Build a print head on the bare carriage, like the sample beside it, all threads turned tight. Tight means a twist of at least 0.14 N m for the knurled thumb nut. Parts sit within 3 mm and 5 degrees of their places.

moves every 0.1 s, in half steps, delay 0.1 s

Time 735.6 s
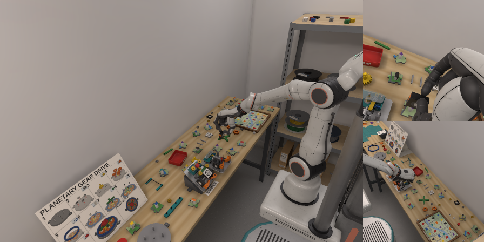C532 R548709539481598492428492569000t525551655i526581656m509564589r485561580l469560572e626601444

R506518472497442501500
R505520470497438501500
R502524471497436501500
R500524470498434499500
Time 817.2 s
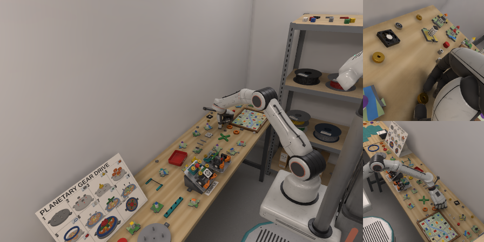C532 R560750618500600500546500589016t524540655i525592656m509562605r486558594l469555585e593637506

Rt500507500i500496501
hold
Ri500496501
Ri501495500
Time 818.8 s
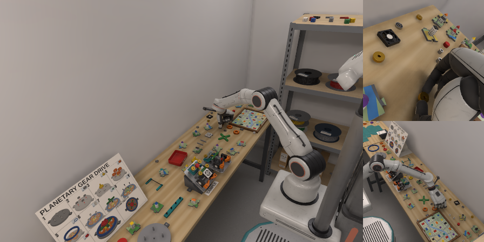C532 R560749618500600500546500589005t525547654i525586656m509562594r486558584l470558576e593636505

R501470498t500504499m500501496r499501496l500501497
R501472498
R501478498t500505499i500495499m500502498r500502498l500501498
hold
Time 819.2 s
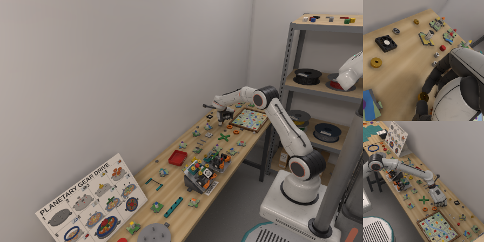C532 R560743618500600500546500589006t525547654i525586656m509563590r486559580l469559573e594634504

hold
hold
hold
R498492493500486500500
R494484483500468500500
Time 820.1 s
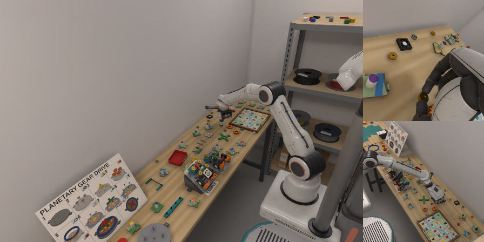C532 R556738609501600500508500600006t525547655i525586657m509564590r486560580l469559572e600622494

R474474428499448502500
R478478434499458502500
R480482439497462503500
R479484441497464503500
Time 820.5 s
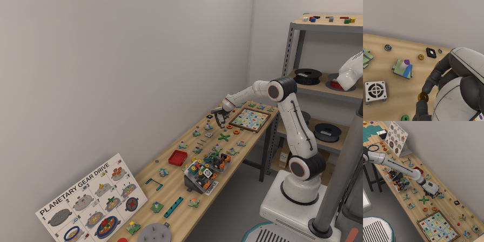C532 R550733594501600501471499596006t525547655i525585656m509564589r486560580l469559572e605614484

R479484441497466501500
R480484439497466501500
R480484439497466503500
R480484439497466503500
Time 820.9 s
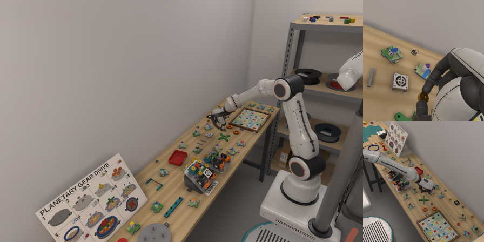C532 R546730582501600502447499585006t525547655i525585656m509564589r486560580l469559572e609610477

R476484433497464503500
R475482429497462501500
R475482424497458501500
R471484412497450503500
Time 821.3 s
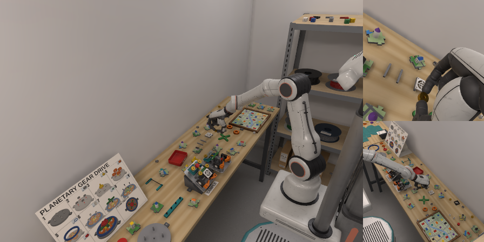C532 R541727567501600502426499567006t525547655i525585656m509564589r486560580l469559572e611607471

R466486397495440502500
R463488394497436501500
R464494397497436501500
R466502404495434502500
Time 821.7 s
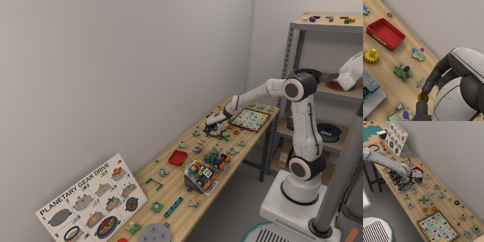C532 R534724546501600503404500529006t525547655i525585656m509564589r486561580l469559572e613605465

R470512416495436502500
R478528440496446500500
R485536460496456500500
R493524480495474502500
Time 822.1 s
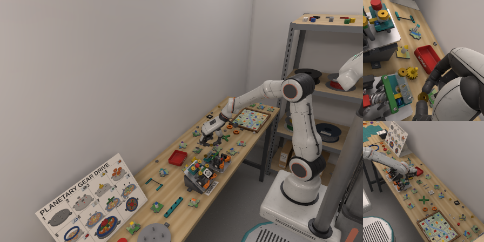C532 R528729531500600503401501485006t525547655i525585656m509564589r486561580l469559572e608607470

hold
hold
hold
R501500498
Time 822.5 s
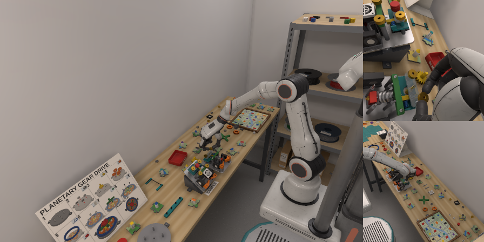C532 R528731529499600501403500478006t525547655i525585656m509564589r486561580l469559572e607608471

hold
R503500499
hold
hold
hold
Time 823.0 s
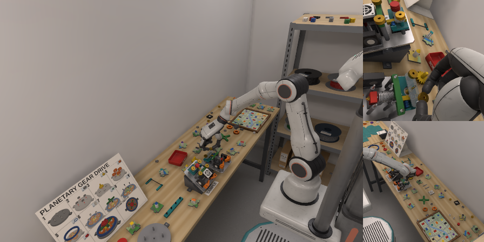C532 R528731529499600501403499478006t525547655i525585656m509564589r486561580l469559572e607608471

R502504501
R504508501
hold
hold
hold
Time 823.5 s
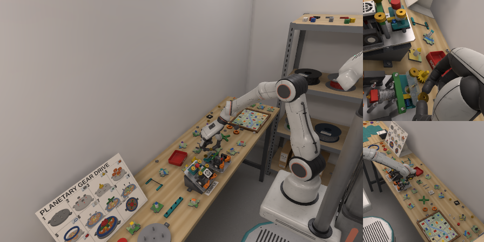C532 R528732529499600501403499478006t525547655i525585656m509564589r486561580l469559572e607608472

hold
hold
R502496501
hold
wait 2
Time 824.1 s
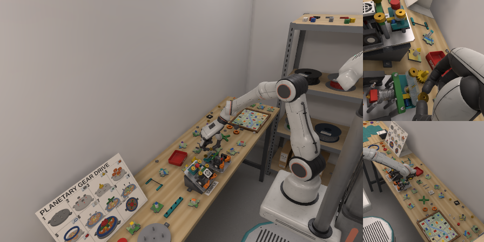C532 R528732530499600501403499478006t525547655i525585656m509564589r486561580l469559572e607608472

hold
R501500498
R501502498
R503502499
R503504499
R503504499
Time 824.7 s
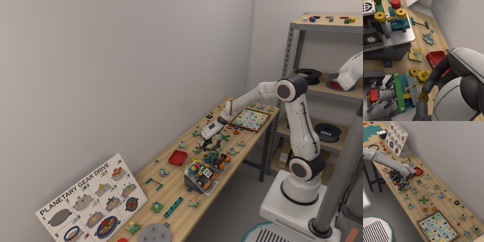C532 R528733530499600501403499478006t525547655i525585656m509564589r486561580l469559572e607608473

R501506498
hold
R503502499
R503498499
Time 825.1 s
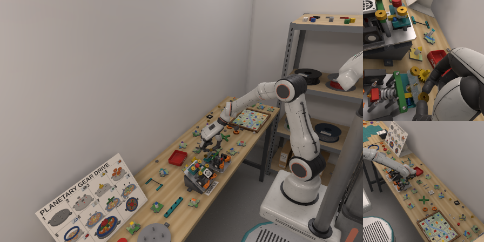C532 R528734529499600501403499478006t524547654i525585656m509564589r486561580l469559572e606609473

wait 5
R500500500t501503499i501496499
Rt500501500i500499500
Rt500499500i500501500
Rt500499500i500502500
Rt500499500
hold
R505498498
R515498489498500499500
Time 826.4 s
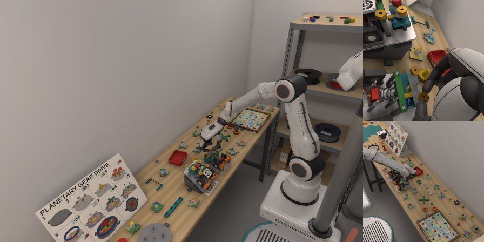C532 R528734530499600501403499478009t525545655i525587656m509564589r486561580l469559572e607609473

R523500485
R515500499
R504500518i500497499
R498500529i500495498
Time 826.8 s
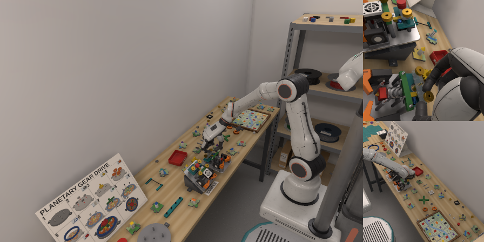C532 R530734528499600500403499477011t525545655i525591657m509564589r486561580l469559572e607608473

R493500529
R477498515i501493497r501500500l499500500
R465498496i501494498
R477498481500500500500i500499500m500499503r500499502l500499502
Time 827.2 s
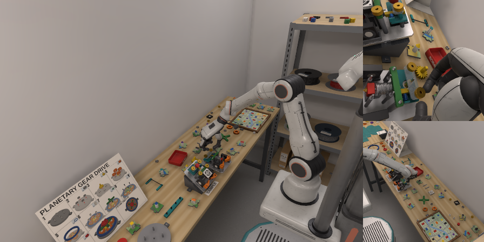C532 R526734532500600500403500478008t525545655i525586655m509564589r486561580l468559572e604610476

R497498473i499502501m500499505l502498503
R506498468t502505498m500499505r499499502
R510500467t505507498r500499503l501500502
R526500482t506510497l500500502
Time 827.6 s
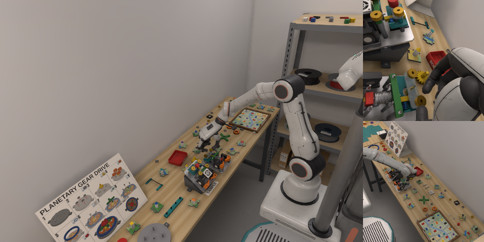C532 R526734528500600500403500477015t521538656i525587656m509563594r486559582l469557575e606609473

R536498501t504510497i500501500l500500501
R525498518t501504499m500500501r500500501l500499501
R504500525t499499500m500500502r500500502l501499502
R497500531t498497501
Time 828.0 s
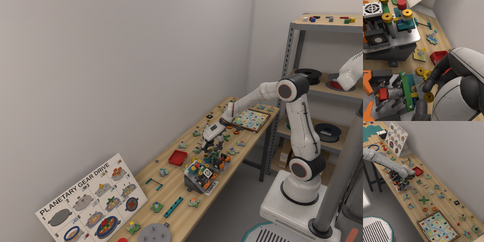C532 R530734528499600500403499477007t526548653i525591657m509562595r486559584l469557576e607608473

R494500528i500496499
R476498512i500495499
R464498493i501495499
R477498481i500499500m500500503r499499502l500500502
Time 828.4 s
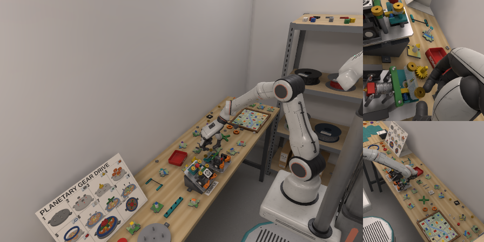C532 R526734532500600499403500477008t524545654i525588656m509562596r486559586l470557578e604610476

R497498473r499500503
R506500468t503504499i500501500m500500503r500499503l500500502
R510500467t506506499i500501500m500500502
R526500482t507509498
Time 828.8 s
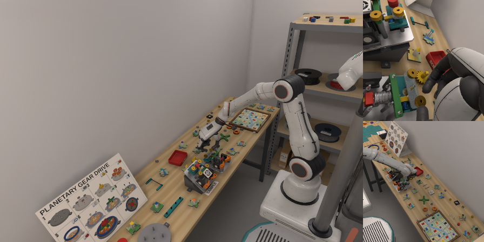C532 R526734528500600500403500477015t521538656i525588656m509562599r486558589l469556580e606609473

R536498501t505510497
R526498516t501504499m500500501l501500501
R506498524t499499500m500500502r500500502l501499502
R497500531t498497501
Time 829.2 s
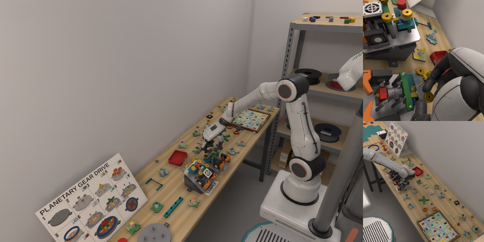C532 R530734528499600500403499477007t527548654i525591657m509562600r486557590l470556581e607608473

R493500529i500496499
R476500512i500494499m500500501
R464498493i500495499
R477498481i500499500m500500502l500500501
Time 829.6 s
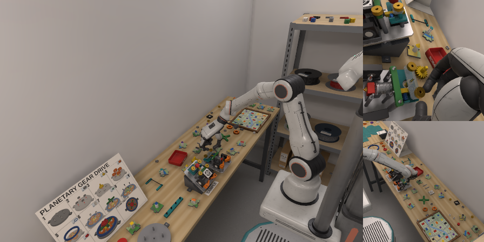C532 R526734532500600499403500477009t525545655i525588657m509562602r486557591l470555582e604610476

R497498473r500500501
R506498468t502505499i500501500
R510500467t504507498
R525500484t505510497
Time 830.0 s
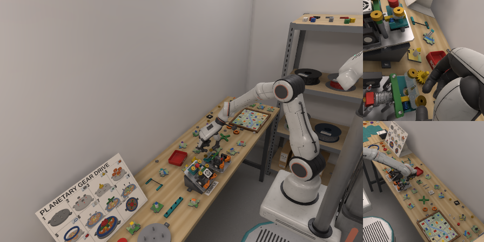C532 R526734528500600500403500477015t522538656i525588657m509562603r486557592l470555583e606609473

R536498501t504510497
R526498516t502505499
R504498523t500499501m500500501r500500501
R497500531t499497501
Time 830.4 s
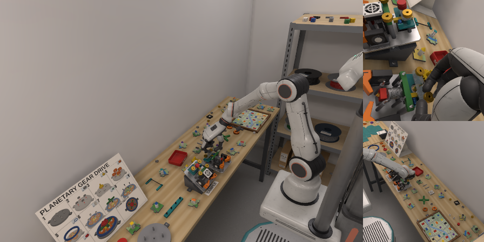C532 R530734528499600500403499477006t526549654i525591657m509562603r486557592l470555583e607608473

R493500529t498497501i500496499
R476498512t499498500i500495498
R464498493i500495498
R477498481i500499500l500500501
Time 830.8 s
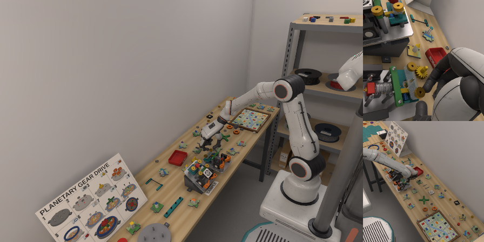C532 R526734532500600499403500477008t524545655i525588656m509562604r486557593l470555583e604610476

R497498473m500500501
R506500468t502505499i500501500
R510500467t505507499
R525498484t505510498
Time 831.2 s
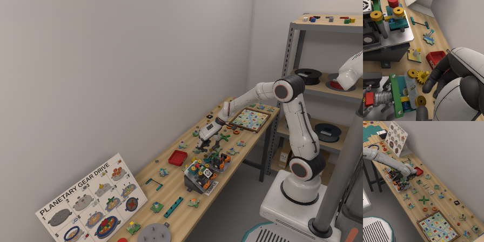C532 R526734528500600500403500477015t521538656i525588656m509562605r486557593l469555584e606609473

R536498501t504510497
R526500516
R504500523t500499500
R497500531t499497501
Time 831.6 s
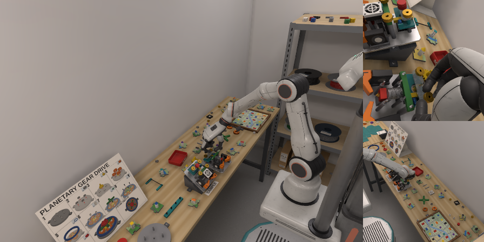C532 R530734528499600500403499477006t526549653i525591657m509562605r486557593l469555584e607608473

R493500529t498496501i500496499
R476498512i500495499
R464498493i500495499
R477498481i500499500
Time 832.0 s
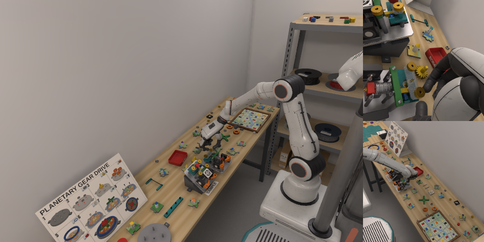C532 R526734532500600499403500477009t524545654i525588656m509562605r486557593l469555584e604610476

R497498473t501502500
R506498468t503505499i500501500
R512500468t505507499
R526500482t506510498
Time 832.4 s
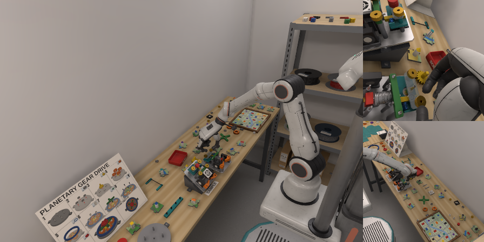C532 R526734528500600500403500477015t521538656i525588656m509562605r486557593l469555584e606609473

R536498501t505510497
R526498516t502504498
R504498523t499499500
R495500530t498497501
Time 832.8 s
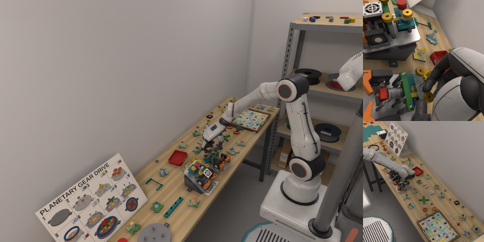C532 R530734528499600500403499477006t527549653i525591657m509562605r486557593l469555584e607608473

R493500529t498497501i500496499
R478500513i500495499
R464498493
R475498480i500499500
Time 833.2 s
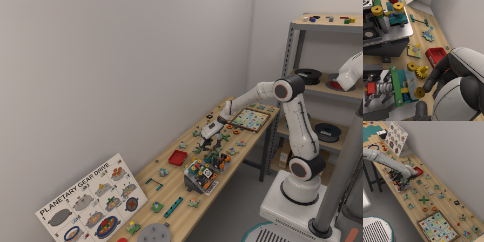C532 R526734532500600499403500477008t525545655i525588657m509562605r486557593l469555584e604610476

R496498475
R506498468t503505499i500501500
R510500467t505507498
R526500482t506510498
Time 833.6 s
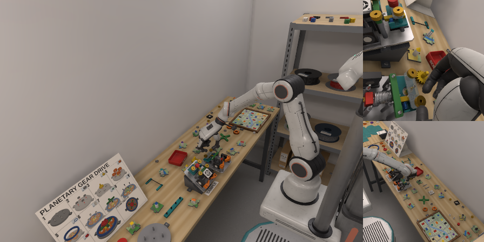C532 R526734528500600500403500477015t521538656i525588657m509562605r486557593l469555584e606609473

R536498501t504510497
R526498516t501504499
R504498523t499499500r499500501
R497500531t498497501
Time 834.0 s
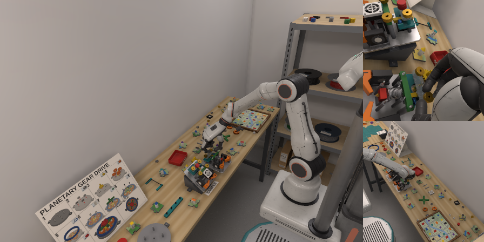C532 R530734528499600500403499477007t526548654i525591657m509562605r486557593l469555584e607608473

R498500529i500496499
R502500518i500495498
Ri501494498
hold
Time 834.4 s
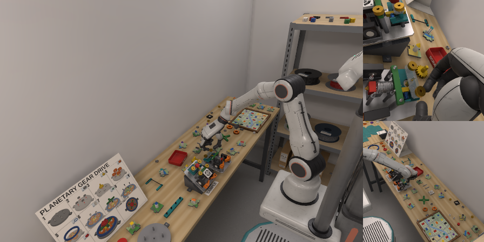C532 R529734533500600500403500478009t524545655i524590657m509562605r485557594l469555584e606610475

R503498499
R499498497i500495498
R479498492
R464498487i500495498
R475498480i500499500
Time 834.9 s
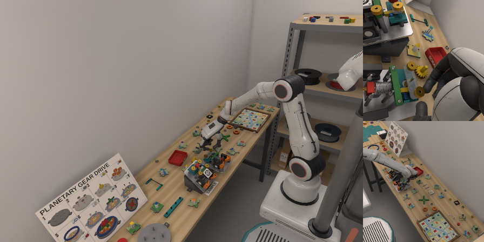C532 R526734532500600500403500478007t524545655i525586656m509562605r485557594l469555584e604610476

R496498475i500502501
R506498468t503505499
R512500468t506507498
R526500482t507509497
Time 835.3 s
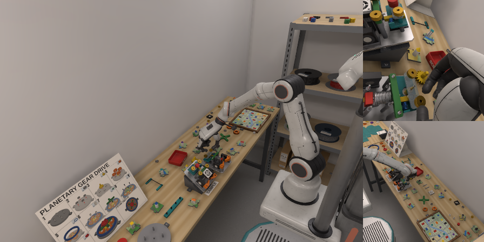C532 R526734528500600500403500477015t521538657i525587656m509562605r485557594l469555584e606609473

R536498501t505510497
R526498516t501504499
R506500524t499499500
R497500531t498497501
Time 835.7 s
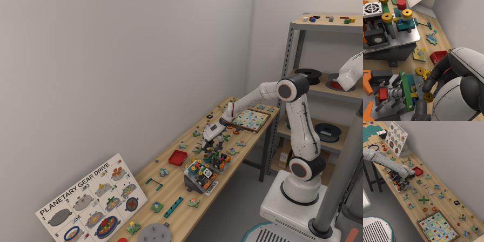C532 R530734528499600500403499477007t526548654i525591657m509562605r485557594l469555584e607608473

R493500529
R476500512
R464500493i500496498
R477498481i500499499
